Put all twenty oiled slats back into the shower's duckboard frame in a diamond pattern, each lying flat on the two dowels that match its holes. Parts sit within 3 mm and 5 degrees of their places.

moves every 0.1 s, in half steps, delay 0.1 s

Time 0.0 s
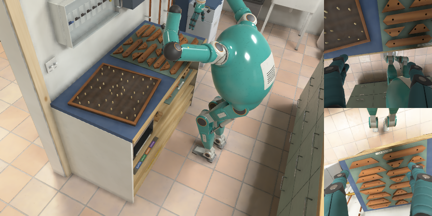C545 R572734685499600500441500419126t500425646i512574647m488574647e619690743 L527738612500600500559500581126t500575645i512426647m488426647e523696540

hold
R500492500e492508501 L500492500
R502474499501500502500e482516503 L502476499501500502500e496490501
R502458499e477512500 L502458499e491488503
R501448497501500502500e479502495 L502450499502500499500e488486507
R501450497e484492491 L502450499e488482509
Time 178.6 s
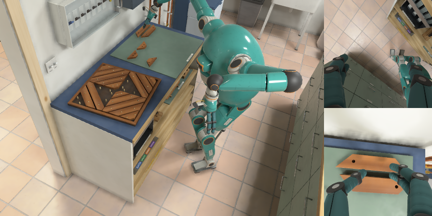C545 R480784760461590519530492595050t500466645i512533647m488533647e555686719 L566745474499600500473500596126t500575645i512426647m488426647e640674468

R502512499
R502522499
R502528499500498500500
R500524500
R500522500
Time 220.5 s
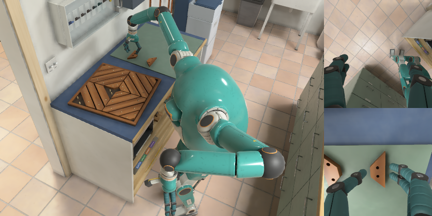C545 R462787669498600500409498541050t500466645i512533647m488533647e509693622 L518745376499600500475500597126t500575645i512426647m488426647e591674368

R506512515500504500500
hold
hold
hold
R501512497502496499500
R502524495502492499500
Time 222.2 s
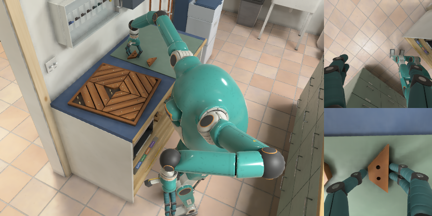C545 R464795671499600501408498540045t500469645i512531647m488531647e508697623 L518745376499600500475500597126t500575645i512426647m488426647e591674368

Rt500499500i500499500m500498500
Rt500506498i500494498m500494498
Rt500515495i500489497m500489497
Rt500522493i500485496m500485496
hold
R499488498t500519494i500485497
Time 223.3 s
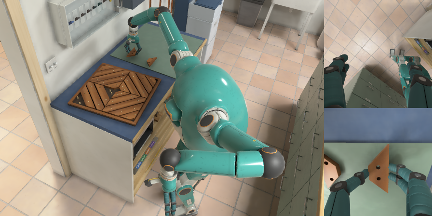C545 R461785663497600502406497533038t500473645i512529646m488528646e512685621 L518745376499600500475500597126t500575645i512426647m488426647e591674368

R469494383499472503500
R469500383499472503500
R469502383499470503500e506490498
R469500381499470503500
R467500382499472503500
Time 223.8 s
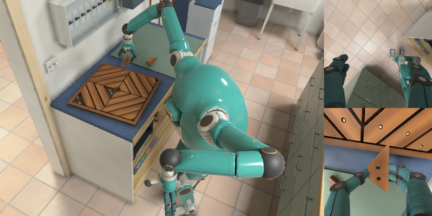C545 R453784631495600501400495507038t500473645i512529646m488528646e514679619 L518745376499600500475500597126t500575645i512426647m488426647e591674368

R469502381499472503500
R469502381499470503500
R469500381497470503500
R469500383497472503500
R469502383499472503500
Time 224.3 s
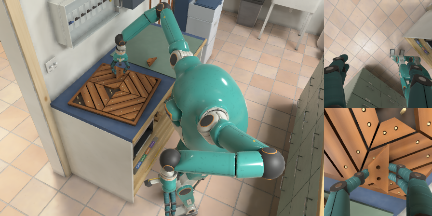C545 R444784599492600499402492480038t500473645i512529646m488528646e508687620 L518745376499600500475500597126t500575645i512426647m488426647e591674368

R471504387499472503500
R471508393497474503500
R475514411498478501500
R483520436498484501500
R490518463499490503500
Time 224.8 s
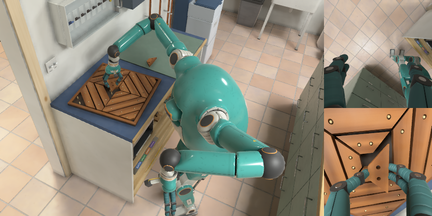C545 R437786572491599496410490458038t500473645i512529646m488528646e497706620 L518745376499600500475500597126t500575645i512426647m488426647e591674368

R497510486
hold
R500500500
hold
R500504500
R500508500502500499500
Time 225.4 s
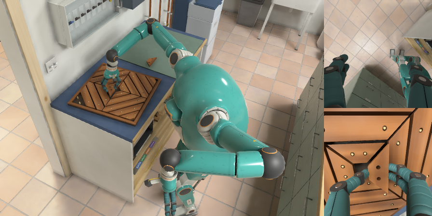C545 R436788569490599495411489456038t500473645i512529646m488528646e496708619 L518745376499600500475500597126t500575645i512426647m488426647e591674368

R500510500
R500510500
R501510502
R500510500
R500508500
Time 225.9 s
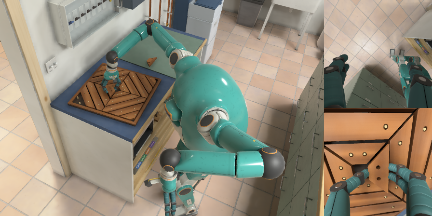C545 R436790569490599496411490456038t500473645i512529646m488528646e495710619 L518745376499600500475500597126t500575645i512426647m488426647e591674368

hold
hold
Rt500512497i500491498m500491498
Rt500502500i500498500m500498500
Rt500499500i500501500m500501500
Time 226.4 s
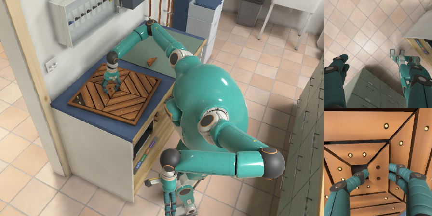C545 R436791569490599496411489456039t500472645i512528646m488528646e495710619 L518745376499600500475500597126t500575645i512426647m488426647e591674368

Rt500498500i500503500m500503500
Rt500498499i500504500m500504500
R500502500t500498499i500504500m500504500
Ri500504500m500504500
Rt500499500i500505501m500505501
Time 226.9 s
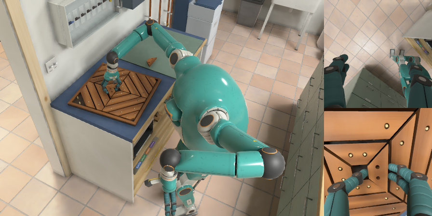C545 R437791569490599496411489456044t500468645i512530646m488530646e495710619 L518745376499600500475500597126t500575645i512426647m488426647e591674368

R501494502
R505472507i500505501m500506501
R516460526502504499500t500499500m500503500
R542468561501516497500i500499500m500499500
R562484592500526496500t500498501
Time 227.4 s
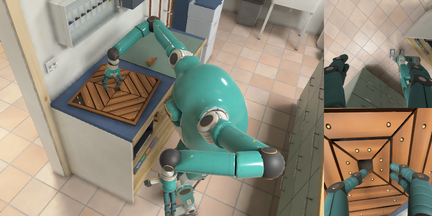C545 R441785576491600497409490460050t500467645i512535647m488535647e501700621 L518745376499600500475500597126t500575645i512426647m488426647e591674368

R571492606500530496500
R573496610501532497500e560390478
R573498611501534497500e555412475
R573498611499534496500
R573498611499534496500
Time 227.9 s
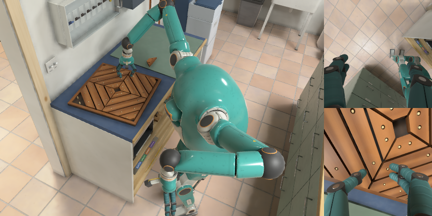C545 R461784605493600499401493489050t500466646i512533647m488533647e517673616 L518745376499600500475500597126t500575645i512426647m488426647e591674368

R573500611500532496500
R573500611500532496500
R573500611500534496500
R573498611500534496500
R573502610500532496500
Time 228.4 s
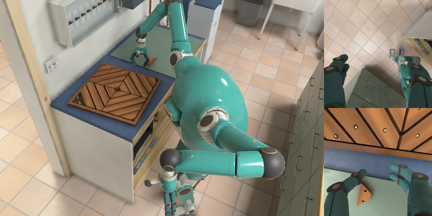C545 R480784635497600500402497520050t500466646i512533647m488533647e526668614 L518745376499600500475500597126t500575645i512426647m488426647e591674368

R571508606501530497500
R561516590499528498500
R543526565499520498500
R525530540501512497500
R511518517
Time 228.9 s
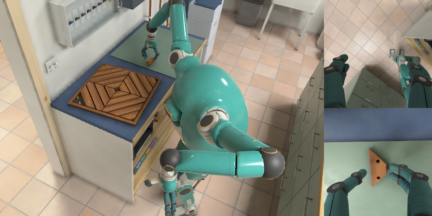C545 R494789656499600500409499541050t500466646i512533647m488533647e528674619 L518745376499600500475500597126t500575645i512426647m488426647e591674368

R503504503
hold
hold
R497512499
R495522498
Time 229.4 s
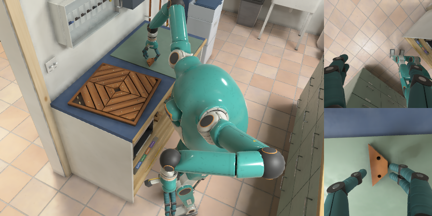C545 R495791656499600501409499541050t500466646i512533647m488533647e527675619 L518745376499600500475500597126t500575645i512426647m488426647e591674368

R497524499
R500518500
R500514500
R500510500
R500506500
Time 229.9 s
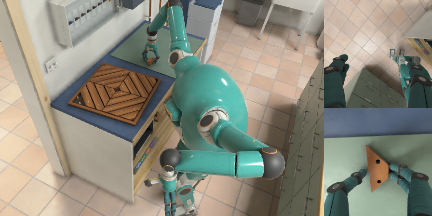C545 R494795656499600501409499541050t500466646i512533647m488533647e525678620 L518745376499600500475500597126t500575645i512426647m488426647e591674368

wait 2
Rt500505500i500492500m500495500
Ri500490500
Ri500495500m500495500
Rt500506500i500495500m500495500
Rt500501500i500500499m500495500
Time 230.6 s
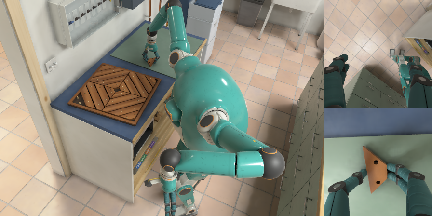C545 R494795656499600501409499541042t500468646i512527647m488528647e525678620 L518745375499600500475500597126t500575645i512426647m488426647e591674368

Rt500502500i500499500m500499500
Rt500509497i500494498m500495498
Rt500517495i500488497m500490497
Rt500522493i500484496m500485496
hold
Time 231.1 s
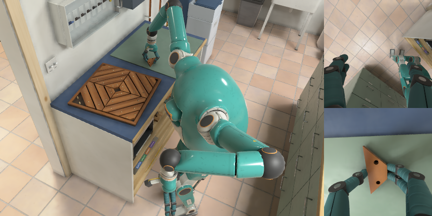C545 R494795656499600501409499541039t500470645i512526646m488527646e525678620 L518745376499600500475500597126t500575645i512426647m488426647e591674368

R497488499i500484496m500485496
R497466497
R482450481500496500500
R457450454498488501500
R434462431499482498500
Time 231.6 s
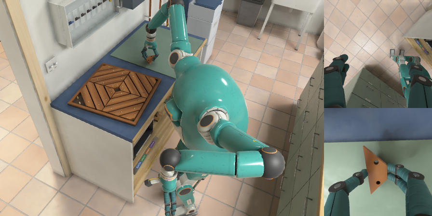C545 R490787651498600501407498537038t500471645i512526646m488526646e527672617 L518745376499600500475500597126t500575645i512426647m488426647e591674368

R420482417499480498500
R415496410499480498500
R414500406497478499500
R414500406497478499500
R413502409499478498500
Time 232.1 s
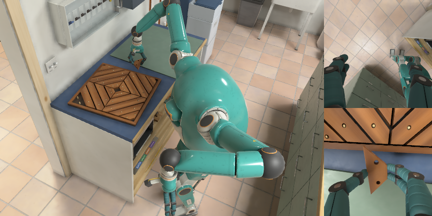C545 R467784627500600500402500519038t500471645i512526646m488526646e520673617 L518745376499600500475500597126t500575645i512426647m488426647e591674368

R413502409499480498500
R413500409500480500500
R415500408498478501500
R415502408498478501500
R413502409499478498500
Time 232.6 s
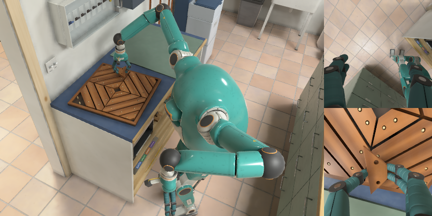C545 R444784603501600499400501499038t500471645i512526646m488526646e507690621 L518745376499600500475500597126t500575645i512426647m488426647e591674368

R413502409499478498500e424598490
R413500409500478500500e417588473 Le500500500
R413500409502478499500e410580454
R415502408502480499500
R414500406500480500500
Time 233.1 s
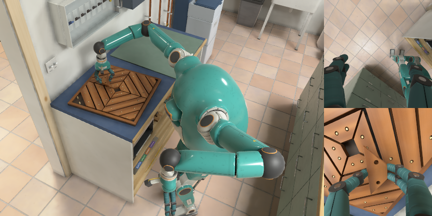C545 R421784578503600500402503479038t500471645i512526646m488526646e485713612 L518745376499600500475500597126t500575645i512426647m488426647e591674368

R415502408500478500500
R413502409500478500500
R416502412500480500500
R421506414502480499500
R433510429503482501500
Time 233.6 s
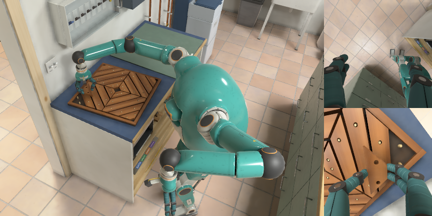C545 R398785554505600501408505461038t500471645i512526646m488526646e463724585 L518745376499600500475500597126t500575645i512426647m488426647e591674368

R451518450501488502500
R471516473501494502500
hold
R497502499
hold
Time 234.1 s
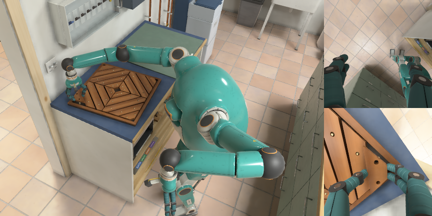C545 R391787547505600502411505455038t500471645i512526646m488526646e458725572 L518745376499600500475500597126t500575645i512426647m488426647e591674368

hold
hold
hold
R497504499500504500500
R496508500500506500500
R495510498500506500500
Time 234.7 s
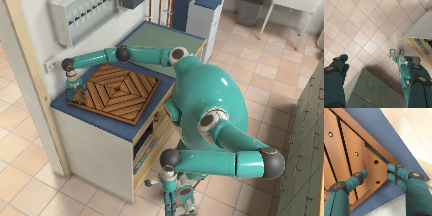C545 R391788546505600502410505457038t500471645i512526646m488526646e458726572 L518745376499600500475500597126t500575645i512426647m488426647e591674368

R497510499
R500510500
R500508500
R500506500
hold
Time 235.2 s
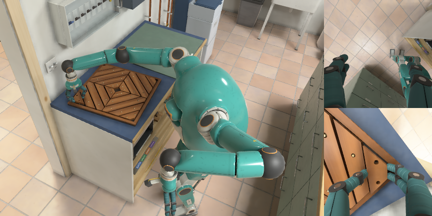C545 R390790546505600502409505459038t500471645i512526646m488526646e458727571 L518745376499600500475500597126t500575645i512426647m488426647e591674368

hold
Rt500510498i500492498m500492498
Rt500499500i500499500m500499500
Rt500498500i500501500m500501500
Rt500497500i500503500m500503500
Rt500496500i500504500m500504500
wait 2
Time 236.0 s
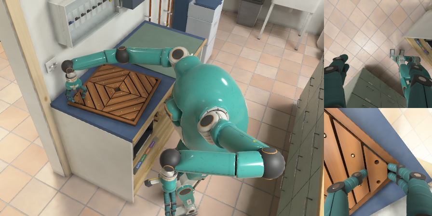C545 R390790546505600502409505459046t500467645i512530647m488531647e458727570 L518745376499600500475500597126t500575645i512426647m488426647e591674368

Rt500497501
R501488502
R501460502
R516442515498500501500t500501500i500502500m500501500e507468542
R543446542
R566460563i500502500m500501500
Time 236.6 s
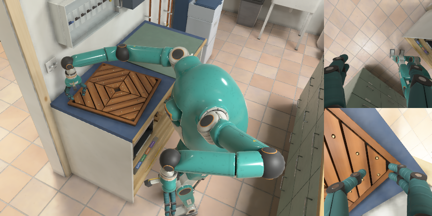C545 R393782549504600502409505459049t500465646i512531647m488532647e461722580 L518745375499600500475500597126t500575645i512426647m488426647e591674368

R573474571m500501500
R577484574
R578488573
R578488573498500501500
R579488575
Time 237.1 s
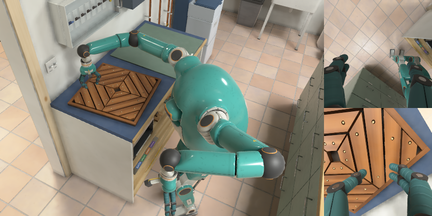C545 R413776568503600502409504459049t500466645i512533647m488532647e478715606 L518745376499600500475500597126t500575645i512426647m488426647e591674368

R579488575e580442566
R577488574e580430554
R578488573
R577484574498500501500
R578490573
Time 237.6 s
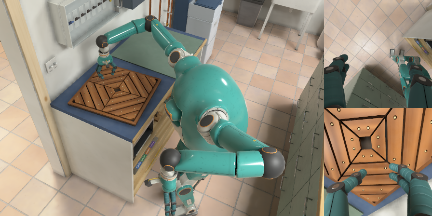C545 R434773588502600501409503459049t500466645i512533647m488532647e501696620 L518745376499600500475500597126t500575645i512426647m488426647e591674368

R577486574
R577488574
R577488574
R577488574498500501500
R577488574e566446482
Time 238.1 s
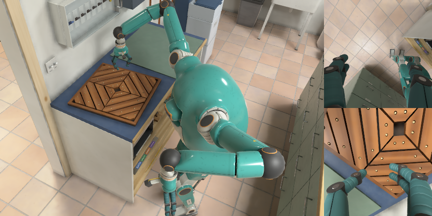C545 R455770608502600500409502458049t500466645i512533647m488532647e520673617 L518745376499600500475500597126t500575645i512426647m488426647e591674368

R577486574
R578488571500500500500
R578488573
R577488574500500500500
R577488574
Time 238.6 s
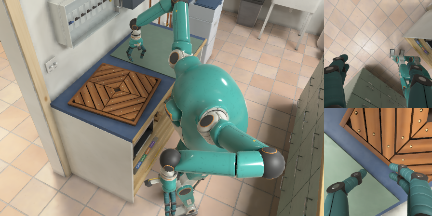C545 R476767627501600500409501458049t500466645i512533647m488532647e536664613 L518745376499600500475500597126t500575645i512426647m488426647e591674368

R576488572500500500500
R567488565
R556492554500500500500
R537494535e512494493
R514496516e500492494
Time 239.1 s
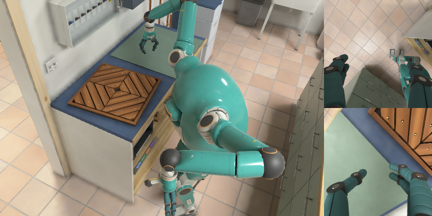C545 R493764644500600499409500458049t500466645i512533647m488532647e545663611 L518745376499600500475500597126t500575645i512426647m488426647e591674368

hold
R500500500
hold
hold
hold
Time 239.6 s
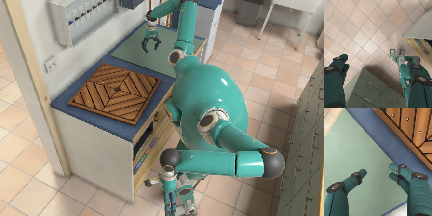C545 R494764645500600500409500458049t500466645i512533647m488532647e545663610 L518745376499600500475500597126t500575645i512426647m488426647e591674368

hold
hold
hold
hold
hold
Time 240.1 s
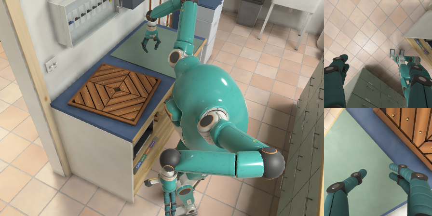C545 R494764645501600500409500458049t500466645i512533647m488532647e545663610 L518745376499600500475500597126t500575645i512426647m488426647e591674368

done
